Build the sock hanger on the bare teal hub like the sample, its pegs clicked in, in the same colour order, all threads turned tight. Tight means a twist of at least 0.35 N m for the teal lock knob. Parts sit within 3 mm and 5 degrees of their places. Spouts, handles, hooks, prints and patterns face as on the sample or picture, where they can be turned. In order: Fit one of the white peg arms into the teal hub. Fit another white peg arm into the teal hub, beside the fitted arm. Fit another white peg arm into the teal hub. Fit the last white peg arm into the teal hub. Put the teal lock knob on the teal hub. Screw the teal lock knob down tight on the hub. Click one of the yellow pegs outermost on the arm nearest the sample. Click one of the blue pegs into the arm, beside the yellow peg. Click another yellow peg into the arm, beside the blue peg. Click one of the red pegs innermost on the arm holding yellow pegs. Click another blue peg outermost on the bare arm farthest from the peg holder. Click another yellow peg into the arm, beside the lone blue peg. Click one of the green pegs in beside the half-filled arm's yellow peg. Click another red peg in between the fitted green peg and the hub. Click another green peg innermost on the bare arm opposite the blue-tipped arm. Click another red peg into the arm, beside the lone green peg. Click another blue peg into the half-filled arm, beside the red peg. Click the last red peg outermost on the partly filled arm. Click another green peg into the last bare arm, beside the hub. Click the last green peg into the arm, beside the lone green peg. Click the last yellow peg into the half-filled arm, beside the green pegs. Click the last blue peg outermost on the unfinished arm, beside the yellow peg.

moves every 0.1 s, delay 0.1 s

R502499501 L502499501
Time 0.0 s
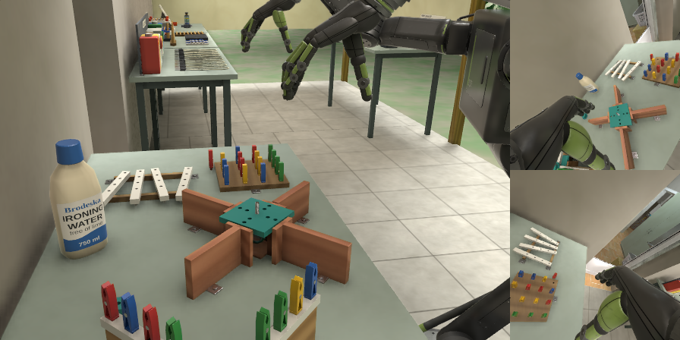C523 R504544549500600500403500522096t515488623i521606624m504606625r487607622l472604602e578535587 L524546420501600500597499477096t515512623i521394624m504394625r487393622l472396602e597516360

B502498502
R501499501 B509492507
B518485513
B527477519
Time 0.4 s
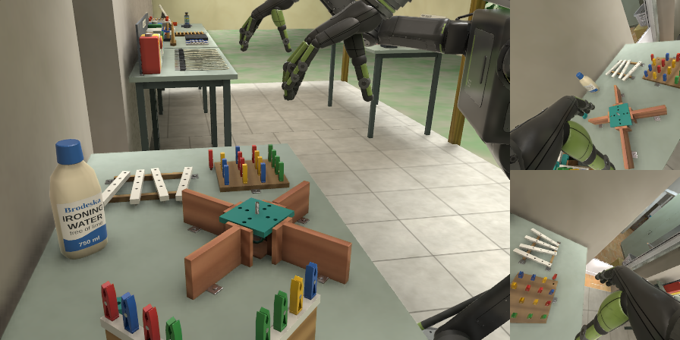C523 R501543549499600501402499520096t515488623i521606624m504606625r487607622l472604602e573535589 L523546421501600501598499479096t515512623i521394624m504394625r487393622l472396602e597515363

B534471524
L497499504 B541466529
B545463533
B548461535
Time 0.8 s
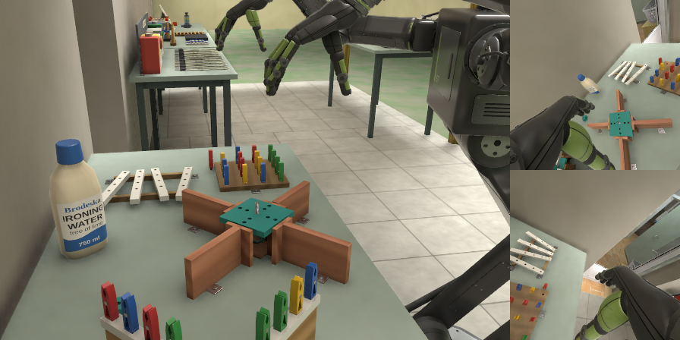C523 R481544557500600500401500512096t515488623i521606624m504606625r487607622l472604602e551535601 L514545430501600500599499487096t515512623i521394624m504394625r487393622l472396602e594515378

B550459536
B549460535
B546462534
B543464531
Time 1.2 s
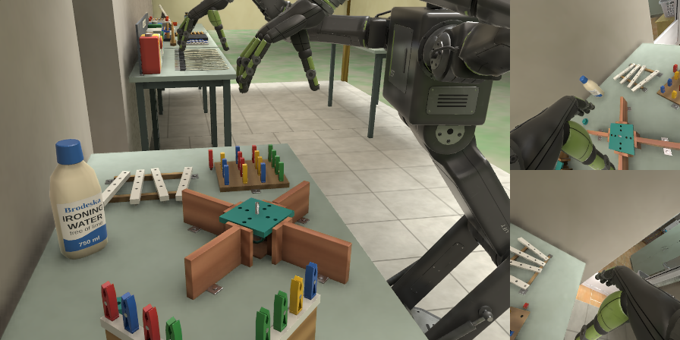C523 R456544561500600500400500501096t515488623i521606624m504606625r487607622l472604602e521535612 L503546439501600500600499498096t515512623i521394624m504394625r487393622l472396602e588516395

B538468527
B531474523
B523481518
B515487511
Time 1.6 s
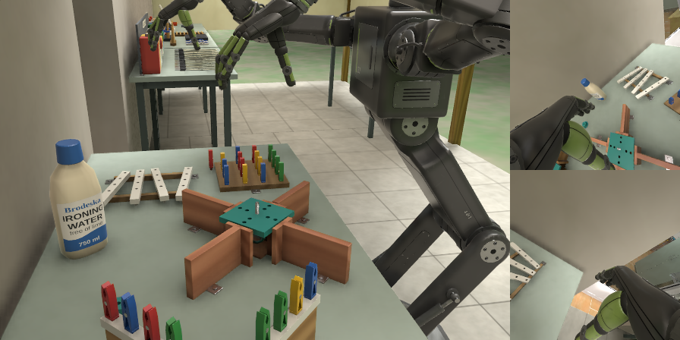C523 R439544562500600500400500494096t515488623i521606624m504606625r487607622l472604602e501535618 L495546444501600500600499506096t515512623i521394624m504394625r487393622l472396602e584516406

B506494505
hold
hold
hold
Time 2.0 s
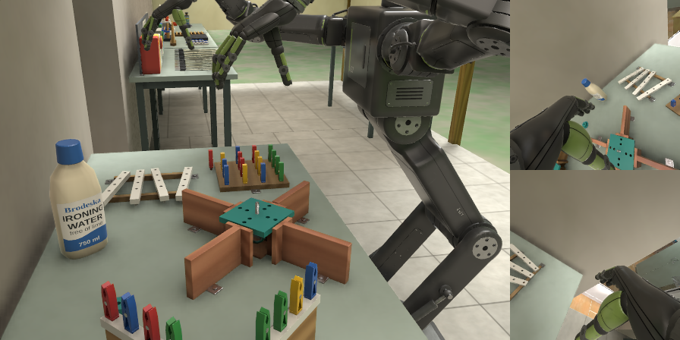C523 R439544561500600500400500493096t515488623i521606624m504606625r487607622l472604602e498535619 L495545444501600501600499507096t515512623i521394624m504394625r487393622l472396602e583517407

hold
hold
hold
hold
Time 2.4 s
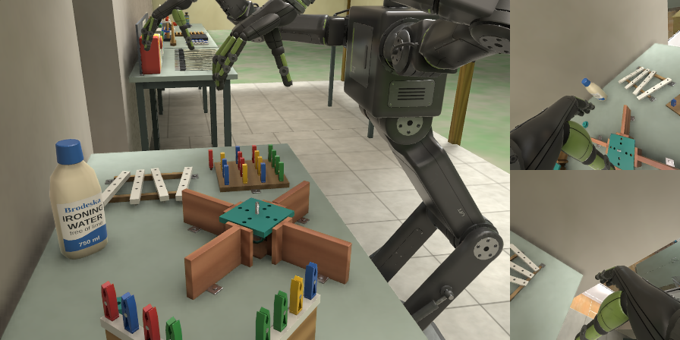C523 R438544562500600500400500493096t515488623i521606624m504606625r487607622l472604602e498535619 L494546444501600500600499507096t515512623i521394624m504394625r487393622l472396602e583516408

hold
hold
hold
Lr500501500
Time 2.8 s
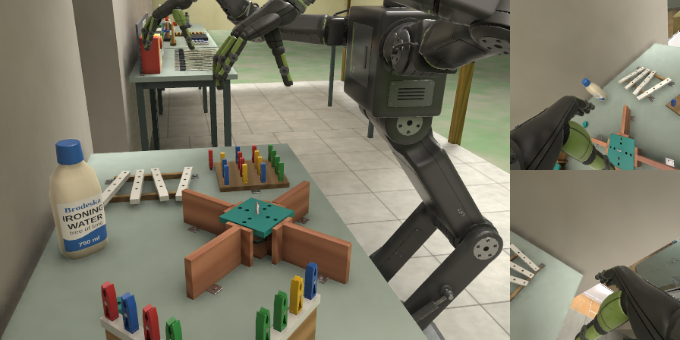C523 R438544561500600500400500493096t515488623i521606624m504606625r487607622l472604602e498535619 L495546444501600501600499507096t515512623i521394624m504394625r487393622l472396602e583516408

Li501500500m501500500r500518501l500505503
Li502500500r501547490l503533506
Li502500500m502500500r502562461l507560489
Lr502543450l507556460
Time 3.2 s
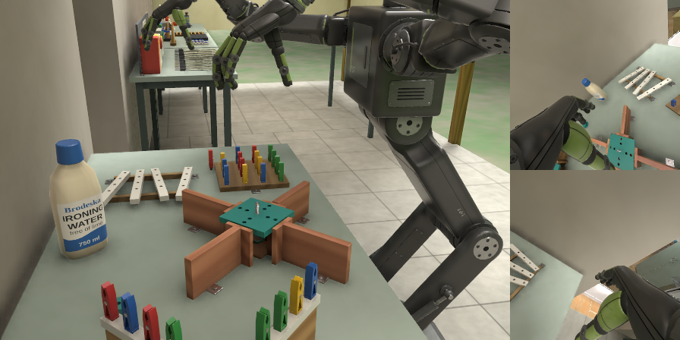C523 R438544561500600500400500493096t515488623i521606624m504606625r487607622l472604602e498535619 L495546444501600501600499507096t515512623i523395624m505394625r488444608l476433607e583516408

Lr501516459l502528455
Ll500503472
Lr501500494
R502499503 L500500502t500496501i500506501m500505500r501500498l501500496
